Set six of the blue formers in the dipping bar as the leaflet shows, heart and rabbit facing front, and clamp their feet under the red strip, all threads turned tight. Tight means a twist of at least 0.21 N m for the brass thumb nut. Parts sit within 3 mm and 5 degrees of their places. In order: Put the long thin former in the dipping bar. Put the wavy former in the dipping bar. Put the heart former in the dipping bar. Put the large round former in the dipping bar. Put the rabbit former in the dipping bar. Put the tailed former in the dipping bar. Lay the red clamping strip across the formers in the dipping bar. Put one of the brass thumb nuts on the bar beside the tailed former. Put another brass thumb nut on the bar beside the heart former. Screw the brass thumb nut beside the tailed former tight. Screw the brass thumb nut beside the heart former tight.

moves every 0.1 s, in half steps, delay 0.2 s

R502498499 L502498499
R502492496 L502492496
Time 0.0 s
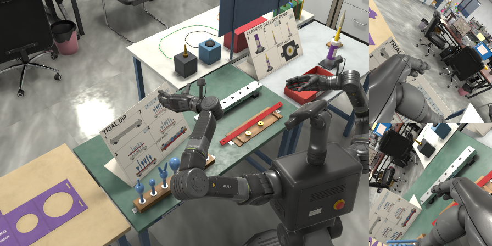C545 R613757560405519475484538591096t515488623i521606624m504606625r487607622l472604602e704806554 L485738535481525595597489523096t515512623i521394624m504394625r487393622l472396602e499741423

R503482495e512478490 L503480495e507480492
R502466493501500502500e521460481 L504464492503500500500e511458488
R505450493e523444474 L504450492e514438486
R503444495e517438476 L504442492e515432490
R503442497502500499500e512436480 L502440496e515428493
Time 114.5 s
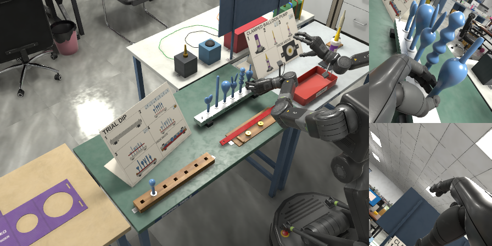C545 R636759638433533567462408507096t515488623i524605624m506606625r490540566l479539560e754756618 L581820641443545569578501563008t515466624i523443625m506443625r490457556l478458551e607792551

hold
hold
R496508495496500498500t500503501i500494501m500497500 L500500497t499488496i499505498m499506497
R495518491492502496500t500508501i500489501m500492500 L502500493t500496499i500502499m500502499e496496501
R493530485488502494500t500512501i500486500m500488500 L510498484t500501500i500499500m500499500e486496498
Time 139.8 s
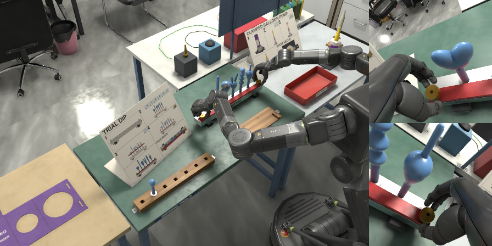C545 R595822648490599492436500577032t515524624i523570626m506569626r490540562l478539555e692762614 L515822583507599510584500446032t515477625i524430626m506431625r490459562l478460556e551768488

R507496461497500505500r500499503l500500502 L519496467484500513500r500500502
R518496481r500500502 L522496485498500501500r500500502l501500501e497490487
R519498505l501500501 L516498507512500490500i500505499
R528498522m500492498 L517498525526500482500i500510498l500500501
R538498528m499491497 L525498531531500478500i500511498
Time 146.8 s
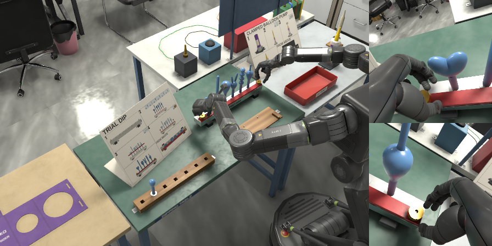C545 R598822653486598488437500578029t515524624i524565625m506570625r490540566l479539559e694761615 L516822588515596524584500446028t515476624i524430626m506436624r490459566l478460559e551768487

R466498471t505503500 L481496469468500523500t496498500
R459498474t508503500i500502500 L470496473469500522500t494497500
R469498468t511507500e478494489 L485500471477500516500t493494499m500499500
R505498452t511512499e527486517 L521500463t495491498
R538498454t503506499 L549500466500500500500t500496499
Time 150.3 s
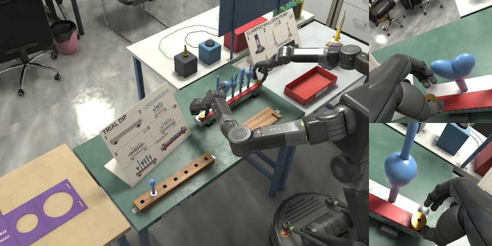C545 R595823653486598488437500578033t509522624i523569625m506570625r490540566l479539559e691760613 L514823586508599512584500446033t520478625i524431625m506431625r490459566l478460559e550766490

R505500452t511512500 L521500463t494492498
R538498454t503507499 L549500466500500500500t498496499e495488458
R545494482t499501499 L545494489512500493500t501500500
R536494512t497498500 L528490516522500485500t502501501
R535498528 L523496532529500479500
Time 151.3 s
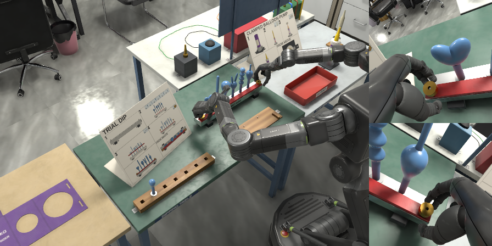C545 R599822648485598488437500578035t515523625i525577626m506570625r490540566l479539559e699758617 L519822583511598519585501447035t514476625i524430625m506423627r490459566l478460559e550765483

R464498519i500498500 L459498510488500507500m500504499
R472500487i500501500m500502501 L481502482478500515500m500499500
R475496472 L488496469471500521500
R467496468t504501500i500501500 L482494465468500523500
R460498473 L472496471471500521500t494498499
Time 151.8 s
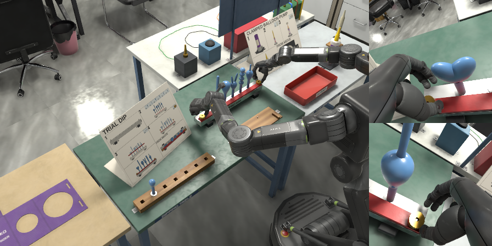C545 R596823654486598488437501578032t512523624i523569625m506569625r490540566l479539559e692760614 L514823588511598518584500446031t518477625i524431625m506432625r490459566l478460559e550766490

R463498483t510507500 L471498480477500516500t493494498
R475498494t510512499 L480500491t494492498
Rt505509499
R506498501t499502500 Lt501500500
Rt497498500 Lt502501501
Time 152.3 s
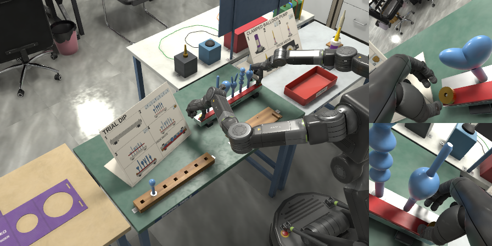C545 R588822649486598488437500578031t517524624i523569625m506570625r490540566l479539559e684760609 L508823581498600497584500446030t513476624i524431625m507430625r490459566l478460559e550765493

Rt497497500
Rt498498500
R510498484 L514498489
R533498458t498499500 L543498471
R548496454e563482537 L559496468503500497500
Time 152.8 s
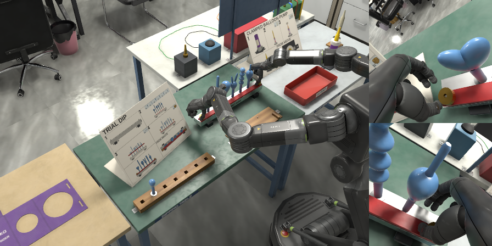C545 R588822649485598488437500578031t516524624i523569625m506570625r490540566l479539559e685760610 L509822582497600497584500446031t514476624i524431625m507430625r490459566l478460559e550765493

R542496479 L545494489512500493500
R532496511t501500500 L524496517522500485500i499502500
R534500529t501500500m499493498 L521498532531502478500i499509499
R543500532m499492497 L530498535532502477500i500510499e502500486
R546500522m498490497 L537496527531502481500i500511499
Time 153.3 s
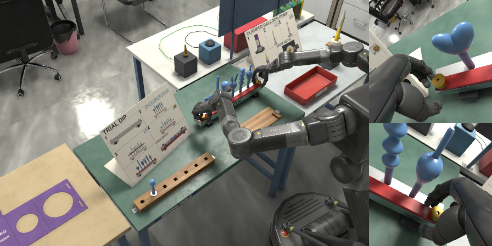C545 R594822643485598488437499577035t515523624i523569625m507576627r490540566l479539559e694758616 L516822578501600503585501447035t514476624i524423626m507430625r490459566l478460559e550764485

R531498526m499490497 L524496530524502486500i500510498
R497498544i498491499m500495499 L490498542515504490500i500509498m501507499
R469498548i498490498m500501501 L459498535502502499500i500501500m500511498
R463500517i500497499m500504501 L459496510489500506500i500496501m500504499
R470500485i500501500m500503501 L478500482478500515500i500495501m500500499
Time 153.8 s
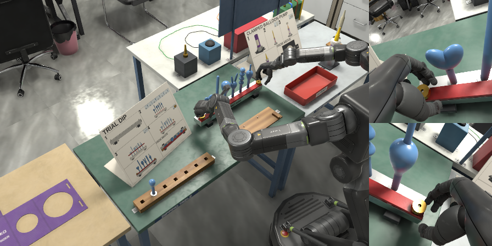C545 R601822651485598488437500578030t515523624i524571626m506566624r490540566l479539559e698758617 L520823587515596524584501446030t515476624i524435624m506428626r490459566l478460559e550765485

R475496469 L488496469471500521500m500498500
R469496468 L484494467468500523500
R459498471t508501501 L472496471471498521500t493499499
R468498464t513501501e477496488 L484498467477498516500t490497499
R497498438t518504502e521486514 L517498458t490492498
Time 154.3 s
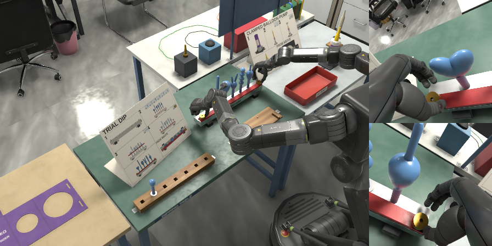C545 R594823652486598489437500578031t505523623i523569625m506570625r490540566l479539559e690760613 L514822586504600507584500445034t522479625i524430625m506430625r490459566l478460559e550765491

R520498435t522508502e548482528 L545500464500500500500t497493499
R535498477t509506500 L538498487512500493500t501499500
R536498512t498501499 L527494517522502485500t503500501
R538498531t495499499 L525496534528502480500
R546500535t496498500 L531496539534502478500t502501500i501504499
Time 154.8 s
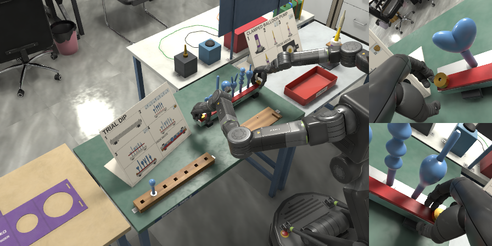C545 R593822642485598489437500577031t520525625i523569625m506573626r490540566l479539559e693757615 L515823577499600500585501447031t512475624i524427626m506430625r490459566l478460559e549764486

R551500528t498499500m498492498 L542494536532504479500i501506499
R535500518m499491498 L529496520520502487500i501509499
R503498516i498492499 L503496516503504497500m501507499
R475496510502494499500t500503500i499495499m500499500 L478498505491494505500t500497500i500501500m501506498
R465496498505478496500t500499500i500497499m500502500 L470498491488480507500t499500500i500497500m500505499e498494527
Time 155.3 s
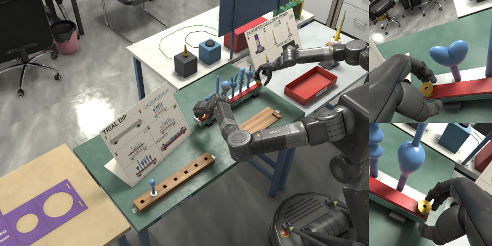C545 R601823648485598488437500578035t515524624i525578626m506569625r490540566l479539559e700757618 L520822584513597522584501446035t515476624i524431625m506422627r490459566l478460559e550765483

R474498490508466494500i500499500 L482502484490466503500t500501500m500503499e501498520
R488498492509462492500m500502500 L495496491493460503500i500498500m500501500e502502524
R500498497509462492500 L504496499493460503500
R504498499509460492500 L507494502494460505500
R504496499508466494500 L504494502495468504500
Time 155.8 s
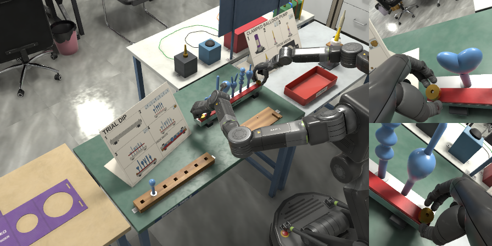C545 R595823649491599490424500565032t515523624i524570625m506570625r490540566l479539559e693759614 L516823583507598516593499462032t515476624i524430625m506430625r490459566l478460559e550765488

R502496499506480498500 L503496500497482503500
hold
hold
R503498497
Li500499500
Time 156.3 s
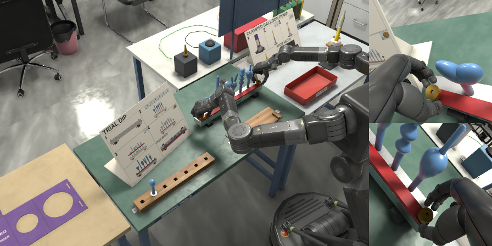C545 R595822649497600494412500547032t515523624i524570625m506570625r490540566l479539559e691760614 L516822583502599514599500483032t515477624i524430625m507430625r490459566l478460559e551767494

Rt500504500i500498500m500498500 L504496499499500498500t500496500i500502500m500502500
R503500497499500498500t500501500i500499500m500499500 Lt500499500i500501500m500501500
Rt500504500i500496500m500496500 Lt500496500i500504500m500505500
Rt500504500i500496500m500496500 L502498499t500496500i500504500m500505500
Ri500496500m500496500 Li500504500m500505500
Rt500499500i500495500m500496500 Lt500496500i500504500m500499500
